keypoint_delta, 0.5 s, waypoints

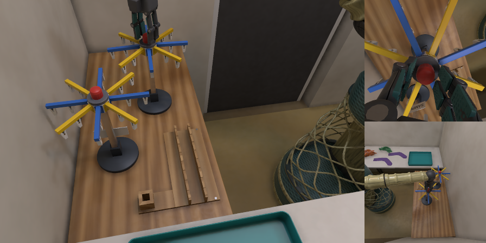R -120 447 769, 0 100 -1, 86 -1 -51, 42. Base. Camera 1497, 0 76 65, 100 0 0

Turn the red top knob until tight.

R499501500501499448501500553 B500500500
